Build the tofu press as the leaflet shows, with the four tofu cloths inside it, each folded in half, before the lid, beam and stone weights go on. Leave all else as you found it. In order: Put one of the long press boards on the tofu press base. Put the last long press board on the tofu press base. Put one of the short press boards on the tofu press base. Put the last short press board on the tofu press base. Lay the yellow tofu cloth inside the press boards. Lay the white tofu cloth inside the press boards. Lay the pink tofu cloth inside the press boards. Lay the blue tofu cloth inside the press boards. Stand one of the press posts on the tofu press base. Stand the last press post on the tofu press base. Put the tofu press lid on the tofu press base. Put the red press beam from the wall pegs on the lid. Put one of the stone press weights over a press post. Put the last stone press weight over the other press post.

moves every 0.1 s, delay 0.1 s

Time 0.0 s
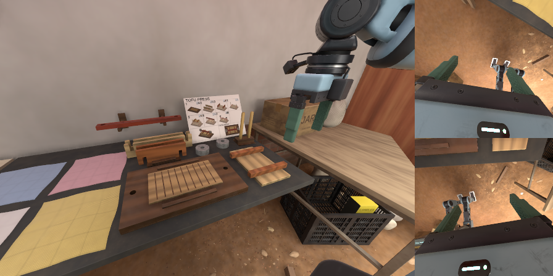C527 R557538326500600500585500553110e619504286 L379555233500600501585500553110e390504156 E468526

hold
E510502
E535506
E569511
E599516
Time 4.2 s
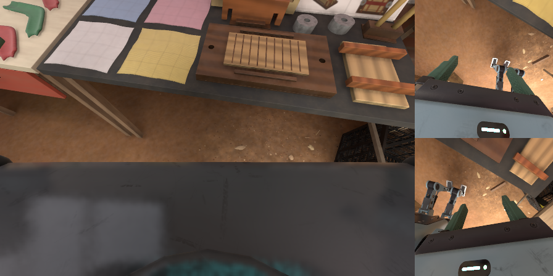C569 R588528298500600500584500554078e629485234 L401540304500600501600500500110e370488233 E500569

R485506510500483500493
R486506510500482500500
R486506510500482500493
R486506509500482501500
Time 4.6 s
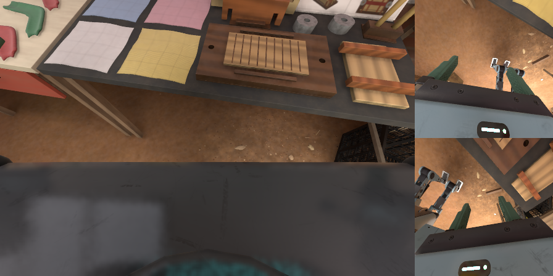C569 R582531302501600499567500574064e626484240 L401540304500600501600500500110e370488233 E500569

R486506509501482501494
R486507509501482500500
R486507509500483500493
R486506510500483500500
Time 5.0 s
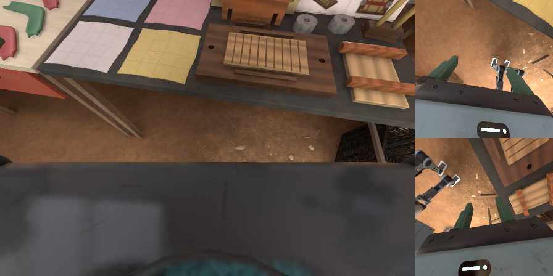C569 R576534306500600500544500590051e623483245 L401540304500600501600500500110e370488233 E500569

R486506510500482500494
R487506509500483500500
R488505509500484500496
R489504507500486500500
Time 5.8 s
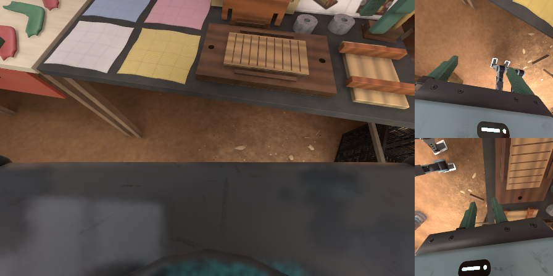C569 R566538313500600500502500600034e617483255 L401540304500600501600500500110e370488233 E500569

R499500500500500501497
R500500500500500501497
R500500500500500500500
hold
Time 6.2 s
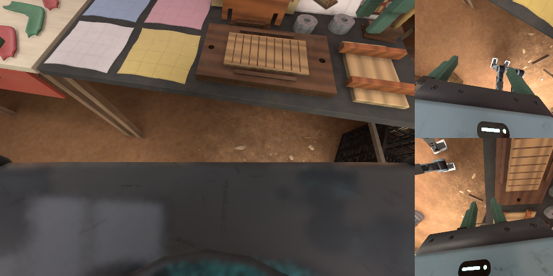C569 R565538313500600500500500600031e617483256 L401540304500600501600500500110e370488233 E500569

hold
hold
E491493
E469473
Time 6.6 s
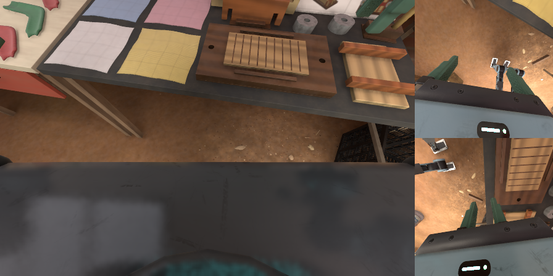C569 R565538313500600500500500600031e617483256 L401540304500600501600500500110e370488233 E500569

E441449
E422433
E424435
E447455
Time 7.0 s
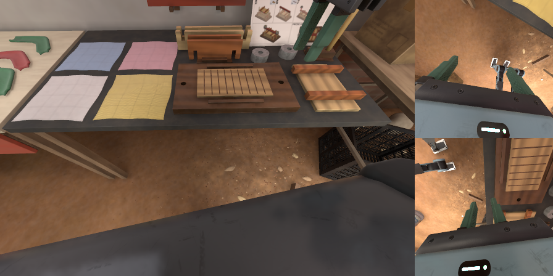C557 R544542323500600500476500597031e608487280 L387544274500600501597500525110e374492198 E486557

hold
hold
hold
hold
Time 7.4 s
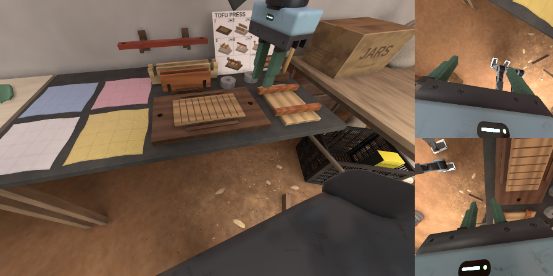C550 R531544327500600500463500593031e600489293 L382546257500600501593500538110e380494180 E478550

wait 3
B505501499
B513502496
B524503493
B534504491
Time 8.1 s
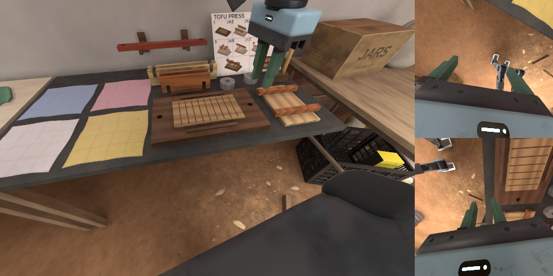C550 R531544327500600500462500593031e600489293 L382546257500600501593500538110e379494180 E478550

B543506489
B550507486
B557508484
B562508483
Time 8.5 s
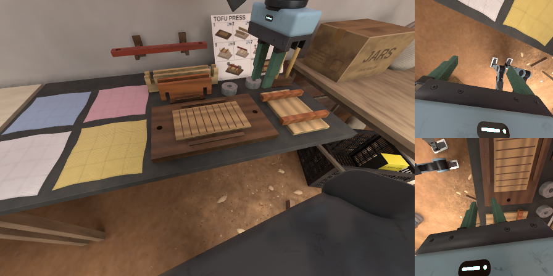C550 R531544327500600500462500593031e600489293 L382546257500600501593500538110e380494180 E478550

B565508483
B566508482
B566509482
B565509482
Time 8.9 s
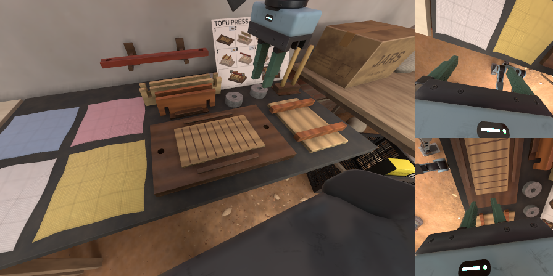C550 R531544327500600500462500593031e600489293 L382546257500600501593500538110e380494179 E478550

B562508483
B556507485
B550506487
B543506488
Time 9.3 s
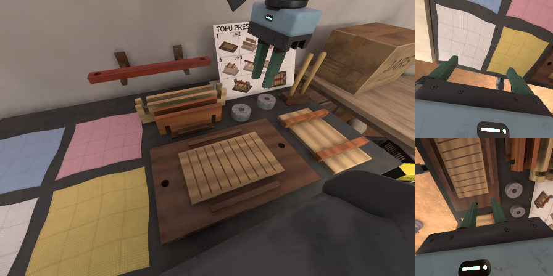C551 R531544327500600500462500593031e601489292 L382546257500600501593500538110e380494179 E478550

B534505490
B524503493
B514502496
hold
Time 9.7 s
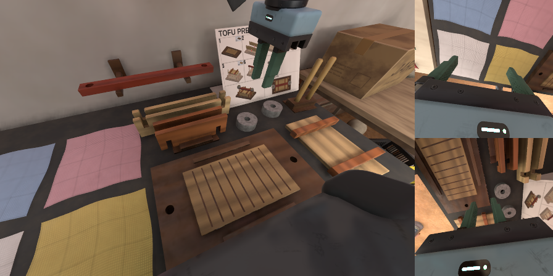C551 R531544327500600500462500593031e601489292 L383546257500600501593500538110e380494179 E478550

hold
R496501501 B500500500
R490504505
R482508509
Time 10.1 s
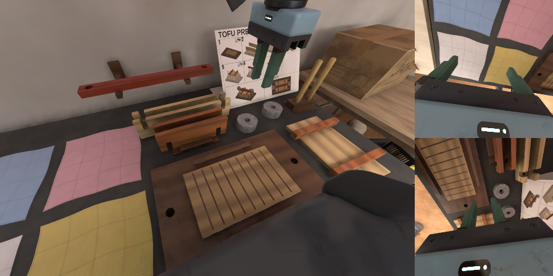C550 R530544327500600500462500593031e599489294 L382546257500600501593500538110e379494180 E478550

R476509511e480508518
R469511514e475519527
R466514517e471522528
R469513515e472515520
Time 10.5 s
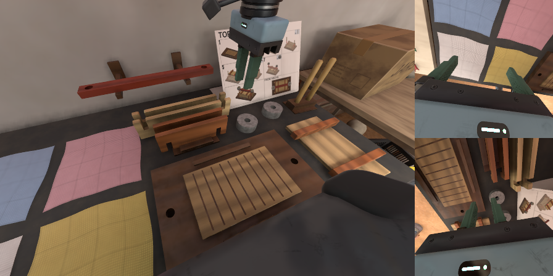C550 R520548332500600500462500593031e590493301 L382546257500600501593500538110e380494180 E478550

R475510511e477511514
R479508509e482516514
R480508509e482533522
R483507508500499500500e487548525
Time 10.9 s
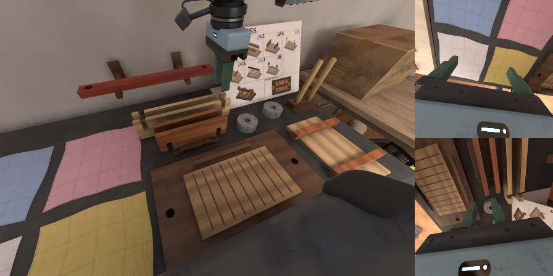C550 R508553337500600500462500593031e580499308 L382546257500600501593500538110e380494180 E478550

R491505506500500500500e489546521
Re496526510
R500500500
hold
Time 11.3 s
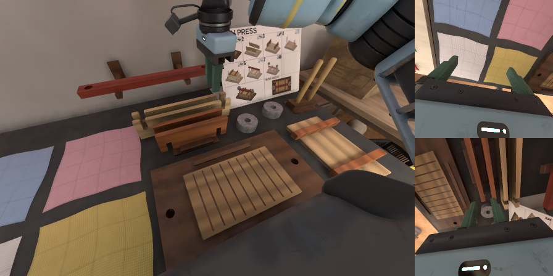C550 R503555339500600500462500593031e575516316 L382546257500600501593500538110e380494179 E478550

hold
hold
hold
R504497497500500500497
R508493494e509492496
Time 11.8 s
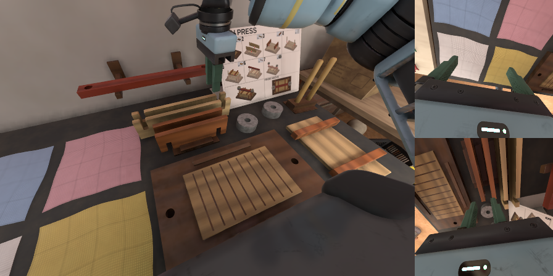C550 R503555339500600500462500593031e575516316 L382546257500600501593500538110e380494179 E478550

R513487489e516485492
R518483485
R524478481
R528474478e527482485
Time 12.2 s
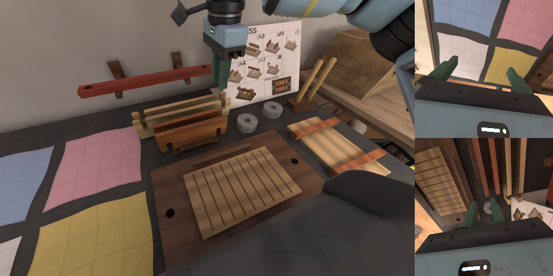C550 R509550335500600500462500593028e581511314 L382546257500600501593500538110e380494179 E478550

R529472477e528480482
R528473477e527480480
R524477480e523485483
R520481484e519489485
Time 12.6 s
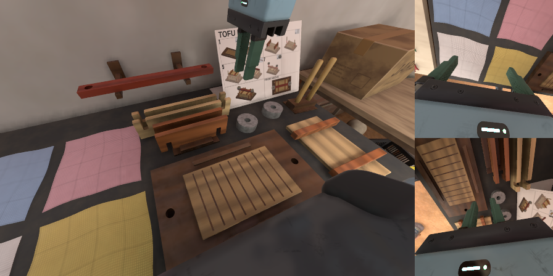C550 R521538325500600500462500593028e593503306 L382546257500600501593500538110e380494179 E478550

R514487489e512491488
R509492493e508493491
R504496496
hold
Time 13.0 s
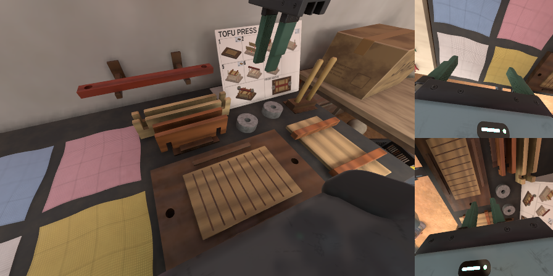C550 R528532320500600500462500593028e599499301 L382546257500600501593500538110e380494179 E478550

hold
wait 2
R501500500
R502499501500501500500
R504498501501502500500
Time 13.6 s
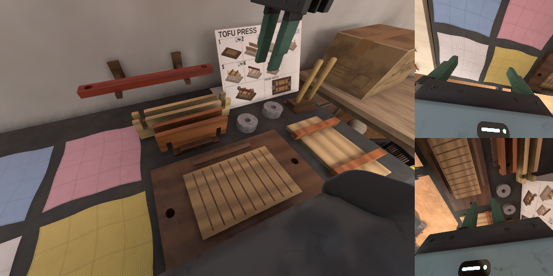C550 R528532320500600500462500593028e600499301 L382546257500600501593500538110e380494179 E478550

R506497501501502501500
R507496501501502501500e506496494
R508495501501503500500e507494492
R510495501501503500500e508496492
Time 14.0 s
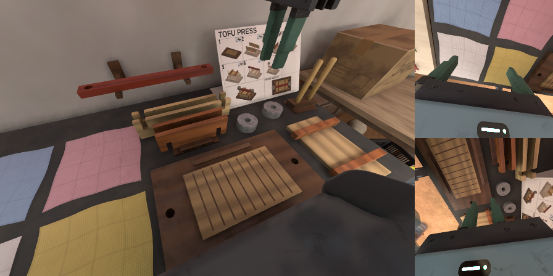C550 R530530320499600501465499594028e602498299 L382546257500600501593500538110e380494179 E478550

R512495501501504501500e510498492
R513494502502505501500e511497491
R515493501502505501500e511497490
R516493501501505501500e513498488
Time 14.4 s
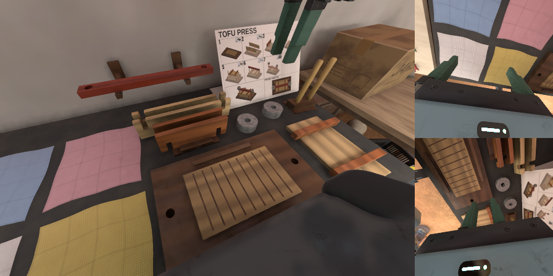C550 R535528321499600503471496596028e606497296 L382546257500600501593500538110e380494179 E478550

R517493500501506501500e514498487
R518492500502506502500e515499487
R520492500502506502500e516500486
R521492499501507503500e516501485
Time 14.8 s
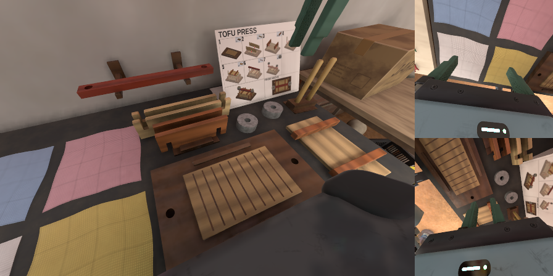C550 R543525321497600506479494598028e612496290 L382546257500600501593500538110e380494179 E478550

R521493498501507503500e517502484
R521494498501507504500e517503484
R521494497501507504500e518505484
R522495496501507505500e518508484
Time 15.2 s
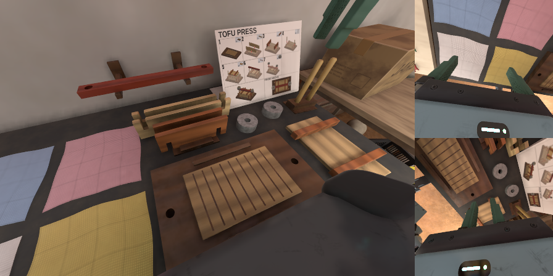C550 R552522320492599508490491599028e620497283 L382546257500600501593500538110e380494179 E478550

R522496496500506505500e518509483
R521497496500506506500e517511485
R520498495500506507500e517513485
R519499494499506507500e517515485
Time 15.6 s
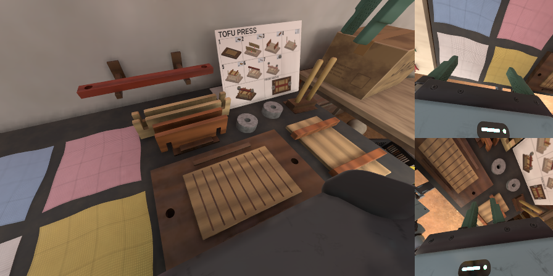C550 R561520319485598510501490599028e628501276 L382546257500600501593500538110e380494179 E478550

R518500494499505507500e516516487
R516502494499504508500e515518489
R514503493498503509500e514521490
R511504493498503509500e512522492
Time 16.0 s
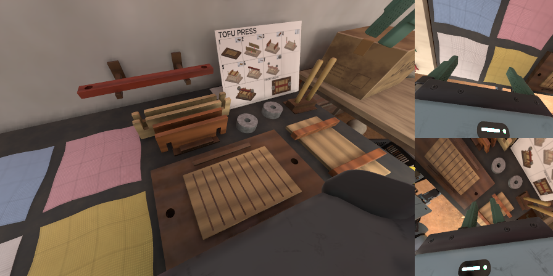C550 R569520316474596510509492599028e635509271 L382546257500600501593500538110e380494179 E478550

R509504494498502509500e510522495
R506505494498500509500e509523497
R503506494498499509500e507525500
R500505494498499509500e505524502
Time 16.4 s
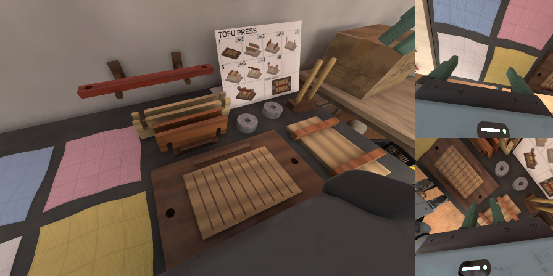C550 R573522313461592508513496599028e640519268 L382546257500600501593500538110e380494179 E478550

R497505495498498509500e503523504
R494504495498496508500e501522507
R491504494498495508500e498521512
R489503494498494508500
